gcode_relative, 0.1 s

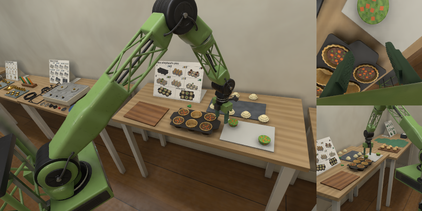R 886 -19 77, 0 0 -100, -9 -100 0, 63. Base. Camera 264 -588 822, 32 75 -58, 85 -50 -18

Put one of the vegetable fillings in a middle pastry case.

G91 G1 X17.1 Y-8.5 Z0.7
